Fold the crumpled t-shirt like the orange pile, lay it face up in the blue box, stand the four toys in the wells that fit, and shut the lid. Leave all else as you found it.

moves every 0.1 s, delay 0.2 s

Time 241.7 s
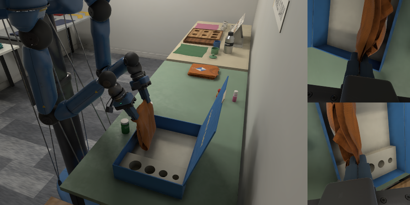C533 R479666469547588502584456468005e383655462 L492666501533588467416544532006e425655570

hold
hold
hold
hold
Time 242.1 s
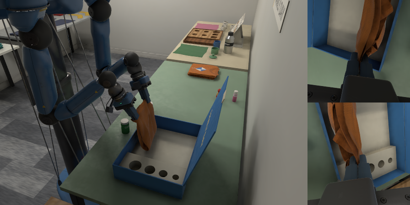C533 R479666469547588502584456468005e383655462 L492666501533588467416544532006e425655570

hold
hold
hold
hold
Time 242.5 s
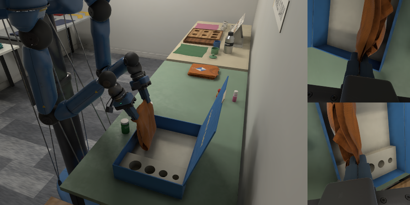C533 R479666469547588502584456468005e383655462 L492666501533588467416544532006e425655570

hold
R500508500502500505500 L500507501502500505500
R500516500504500510500 L500515501504500510500
R502516500505500512500 L502517500504500511500
R503514499505500511500 L503515500504500511500
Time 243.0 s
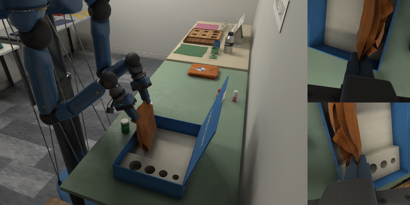C533 R479668469543590504586461468005e384655462 L492668501529590469414539532006e426655569

R506512498503500508500 L506511498503500508500
R509509496501500504500 L510508496
R513507495 L513507495501500502500
R517506494501500501500 L516506493
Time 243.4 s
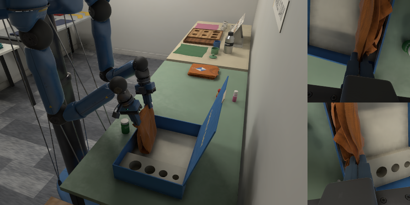C533 R482675468530595509591475466005e392655463 L494674500516595473409525534006e431655564

R520505492501500502500 L519506492501500501500
R521506491 L521506492501500501500
R520506492500500502500 L521506492500500502500
R518506493 L519506493500500502500
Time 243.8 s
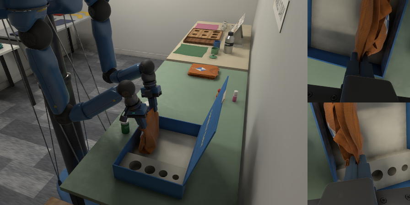C533 R489677465527596510591477466005e400655462 L502677497514596474409523534006e437655559

R516507494501500501500 L516507494501500501500
R514508495501500502500 L514508495501500501500
R513509494501500502500 L513508495501500502500
R513509494501500502500 L513509495501500502500
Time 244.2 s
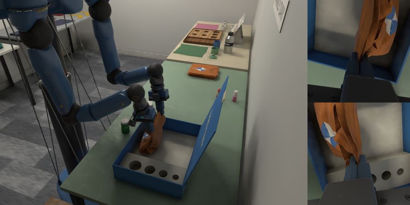C533 R497681462525596511592480466005e408654462 L510681494512596475408520535006e444654554

R513510495501500502500 L513510494501500502500
R513510495500500502500 L513511495501500502500
R512511495500500502500 L513511496500500502500
R512511495501500502500 L512510495500500502500
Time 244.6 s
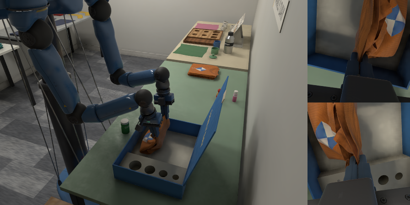C533 R503685459521597512592484465005e414653460 L516685492508597477408516535006e449653551

R512511495501500502500 L511510495501500502500
R512510495501500502500 L512511495501500502500
R512511495501500502500 L512511495501499502500
R512511495 L513511495
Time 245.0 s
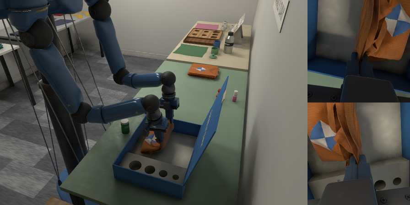C533 R509691457518597513593487465005e420651459 L521690490505597478407513535006e454651548

R512510495500500501500 L513511496501500501500
R513510495 L512510496
R513511495500500501500 L512510495
R513511495 L513511495501500501500
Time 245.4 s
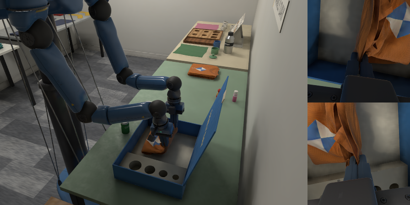C533 R514695455516598514593490465005e426649458 L527695488503598479407510535006e459649545

R513511495500500501500 L513511495
R512511495 L513511495
R512511495499500501500 L512511495
R512511495 L511511495501500501500
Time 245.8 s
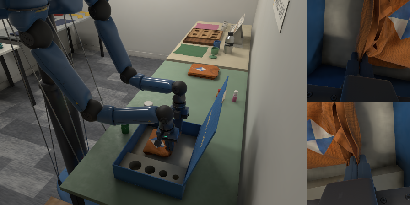C533 R520701453514598515593491465005e432646457 L533701485501598480407508535006e465646541

R510511496500500501500 L510512496
R509512497 L510511496
R509512497 L509512497
R508512497 L508512497500500499500
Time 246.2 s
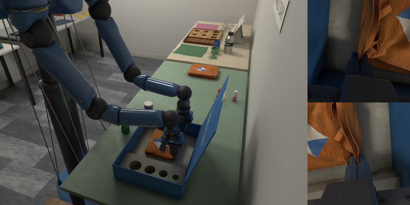C533 R525706451513598514594493465005e438642455 L538706483500598481407507535006e470643538

R507512497499501499500 L507512497
R506512497 L506512498500500499500
R503507499500500499500 L503507499
L501502500
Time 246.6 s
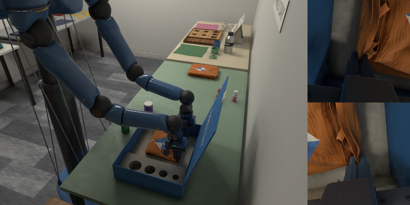C533 R529712449513598513593492465005e443639454 L542712482501598481407508535006e474640536

hold
R500500500
hold
hold
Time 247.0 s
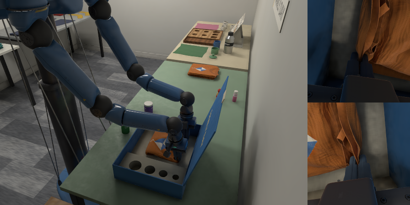C533 R529713449514598514593491465005e444639454 L542713482502598481407508535006e476639535

hold
R500501500
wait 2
L500501500
hold
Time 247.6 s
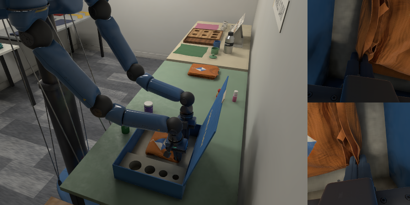C533 R530713449514598514593491465005e444639454 L542713482502598481407508535006e475639535

hold
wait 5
R501501500499500499500 L501500500499500499500
R502501500499500498510 L502501500499500498504
R502501500499500498505 L502501499499500497500
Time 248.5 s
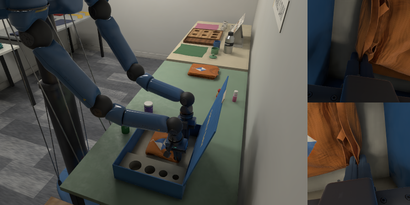C533 R530713449514598514593491465005e444639454 L542713482502598481407508535006e476639535

R502501499499500498510 L502500499499500497509
R502501499499500498500 L502500499
R502500499499500498514 L502500499499500498503
R502500499499500498500 L502500499
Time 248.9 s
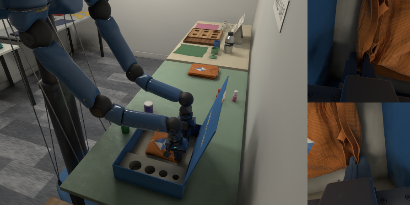C533 R530714449517598512593488465005e443639454 L543714481505598479407512535016e474640536

R502499499500500498512 L502500500500500499504
R502499500500500498500 L502499500500500498500
R502500499499500499504 L501500499499500498504
R501500499499500499500 L501500499
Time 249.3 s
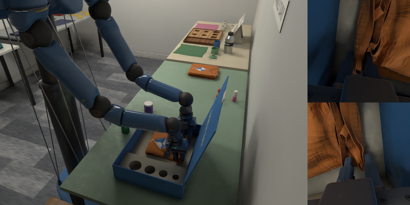C533 R531714449520597511593485465023e442640455 L544714481507597479407515535023e474640536

R501498500 L501498500500500499500
R500494500500500498500 L501494500500500498500
R500488500499500498500 L500489500499500498500
R499482500499500499500 L499482500
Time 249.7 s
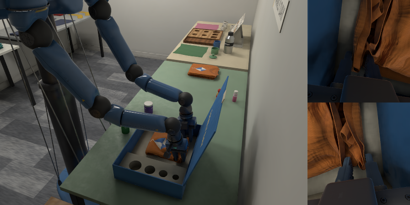C533 R532714448522597510592483465026e442640455 L545714481509597478408517535026e473641536

R499477501500500499500 L499476500499500499500
R499475501500500498500 L499475501
R498476501499500498503 L498477501500500499503
R497479501 L497479501500500498500
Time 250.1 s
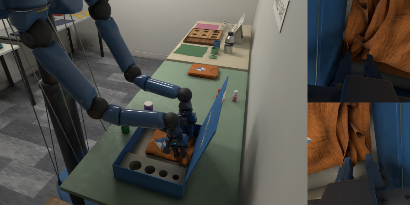C533 R532707448524597509592481465027e439642455 L545707481512597477408519534027e471642538

R495481501500500500505 L495481502500500499505
R491482501500500499500 L492482505
R488483501500500499503 L490482507499500499505
R484483502 L487483510
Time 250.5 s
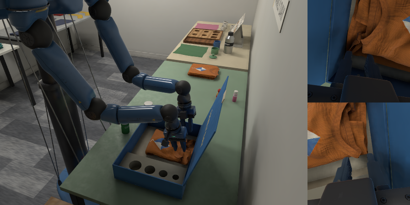C533 R530696449526596509591479466032e436644456 L543696481514596477409521534030e468644539

R481484503500500499503 L485484511500500499503
R479484503 L484484512
R477485502499500500503 L482484513
R476485502499500500500 L480485515499500500500
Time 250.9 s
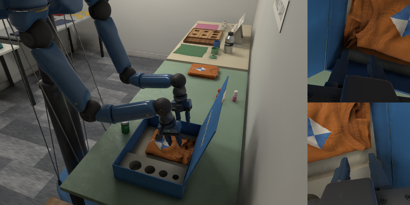C533 R524689449528596508591477465037e430647457 L538689486515596476409523534038e463647543

R476487503 L480487515499500499500
R485492502 L488492509
L496498503501500500503
hold
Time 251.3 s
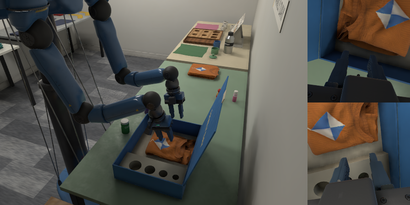C533 R513682450528596507591476466040e421650458 L529682492516595475409525534038e456651548

hold
R500500500
R499499500500500499500
hold
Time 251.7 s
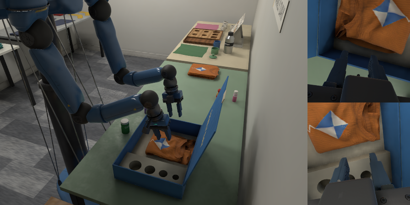C533 R512682451528596507591476466040e421651458 L528681493517596476409524534041e455651548

hold
hold
hold
R499501498503506501500 L501501501497494503500
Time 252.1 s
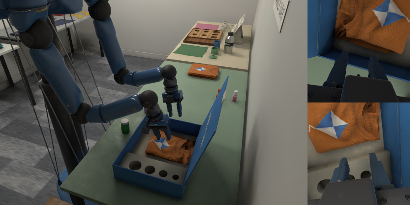C533 R512681451529595508591475466040e420651458 L528681493516596476409524534041e455651548

R498502495507513502500 L501502503495487506500
R498503495508515501500 L501502503495485506500
R499503495508515501500 L501502502496485506500
R500503496508515502500 L502503501496485506500
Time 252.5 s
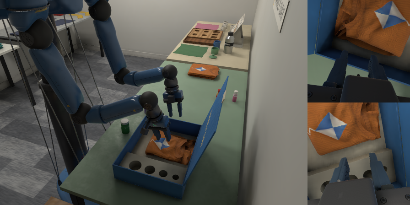C533 R512682450528595510587479456040e420651458 L529682493515595474405521524041e455651549

R501503496508515502500 L502504501495485506500
R501504497508515501500 L502504501495485507500
R501504498508515501500 L502504500495485507500
R502505498508515502500 L502504499495485506500
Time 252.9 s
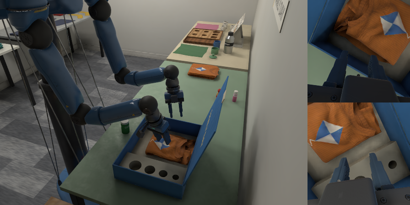C533 R512684448529595515575488435040e420651456 L530683494512595470401513500041e456651550

R502505498507515502500 L502505499496485506500
R503505498507515501500 L502505499496485506500
R503505498508515501500 L503505499495485506500
R503505499508515501500 L503506499495485506500
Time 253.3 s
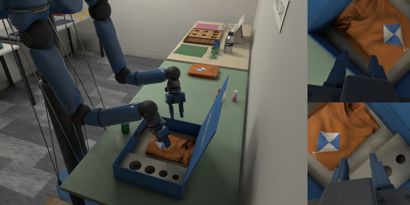C533 R513686447530593519557498418040e420651455 L531686494510593466403502476041e456651550

R504505500507515501500 L502506498495485506500
R505506500506515500500 L503505498496485504500
R506506499504515499500 L504506497497485502497
R506507499503515499500 L504508495497485500497
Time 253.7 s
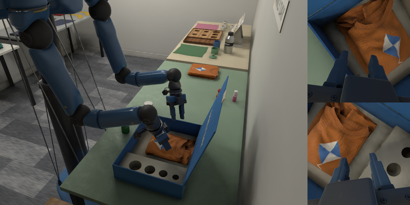C533 R514688446534591522536509407040e419651455 L532688493510592461412490454041e456651551

R507507500502516499497 L504508494497485500500
R508508501502516499500 L504508493497485501500
R510509502503516499500 L505509491498485501500
R511509503503516499500 L505510490498485501500
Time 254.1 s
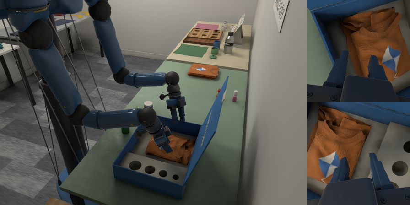C533 R517691446540590518513514402040e418651456 L534692491518590460425486436038e454652551

R512509503503516499500 L505510489497485501500
R512510503502516499500 L505510488497485500500
R512510504502515499500 L505510487497485500500
R512510504503515498500 L505511486497485501500
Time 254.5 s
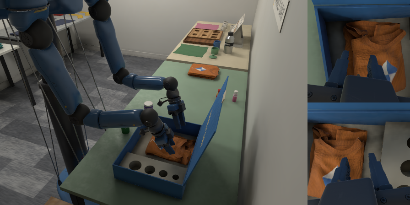C533 R522696447545589512489518402037e418651457 L536696486525589462442482420038e453652550

R512509504503515498500 L505510487498486501500
R508505502501509499500 L503506493499492500500
R503501501500503500500 L501502498499497500500
hold
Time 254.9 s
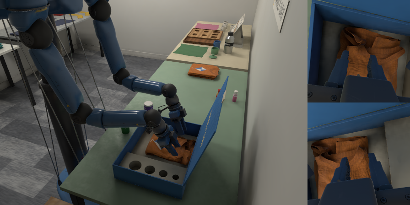C533 R528700449548587504467523409037e420651458 L538701481533588465462478410038e454651547

hold
L499499500
hold
hold
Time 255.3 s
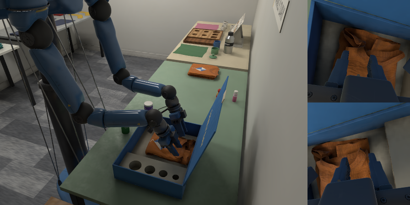C533 R528701449548587503464523409037e421651459 L539702480534588465465478409038e454651547

L500499500
hold
R499499500
hold
hold
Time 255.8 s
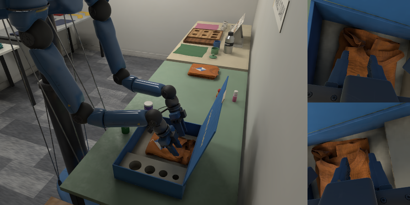C533 R528701449548587503464523409037e421651459 L539701480533588465465478409038e454651547

R503510500 L501509498
R505519500 L502519496
R506520500 L502520495
R505517500 L502518495
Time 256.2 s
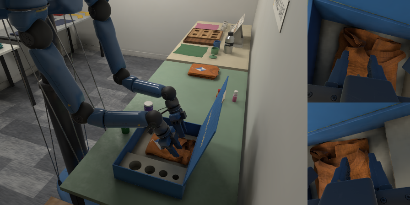C533 R529704449548588503464523409037e421650459 L539704479533588465465478409038e454651547

R504514500 L501515496
R503512501 L501512498
R502508501 L501508499
R501505500 L500505499500500500497
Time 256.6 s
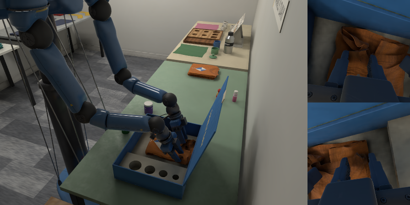C533 R531711449548587503464523409037e424649458 L540712477533588465465478409038e456650545

L500502499500500500496
L500500500500500500509
hold
R500499500500500500481 L500500500500500500490
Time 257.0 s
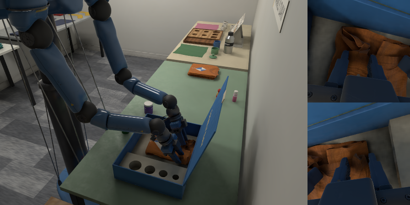C533 R532713449548587503464523409037e425649458 L540714477533588465465478409038e457650544

hold
hold
R500500500
L499500500500500500490
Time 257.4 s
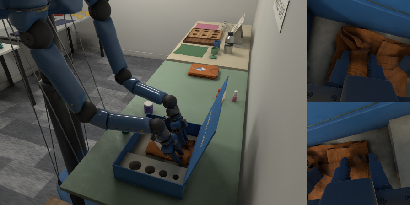C533 R532713449548587503464523409037e425649458 L540714477534588465465478409030e457650544

hold
L500500500
hold
hold
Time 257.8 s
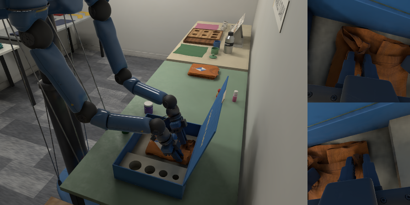C533 R532713449548587503464523409019e425649458 L540714477534588465464478409018e457650545

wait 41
R500500500500500500491 L500500500500500500491
R500500500500500500491 L500500500500500500491
R500499500500500500491 L500500500500500500491
R500499500500500500495
R500500500500500500495 L500499500500500500493
R500500500500500500495
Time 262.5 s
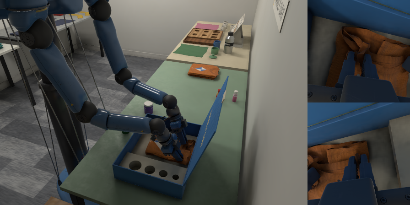C533 R532713449548587503464523409009e425649458 L540714477533588465465478409013e457650544

L500500500
hold
hold
hold
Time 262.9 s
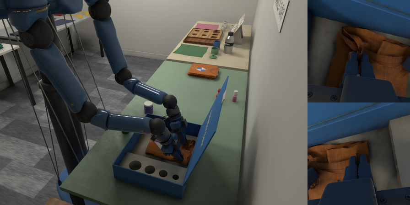C533 R532713449548587503464523409005e425649458 L540714477533588465464478409009e457650544

hold
hold
L500500500500500500490
hold
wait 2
